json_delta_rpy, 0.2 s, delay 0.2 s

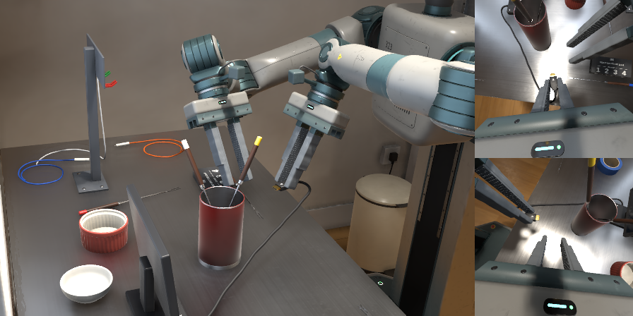R 603 198 99, -16 52 -84, 96 30 0, 35. L 511 235 102, 41 13 -90, 30 -95 0, 19. Camera 969 1206 650, -31 -85 -43, -95 32 5

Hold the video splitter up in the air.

{"right": {"position": {"x": 1.2, "y": -46.3, "z": -2.2}, "rotation": {"roll": 0.1, "pitch": -0.2, "yaw": -1.9}, "grip": 0.55}, "left": {"grip": 0.00}}
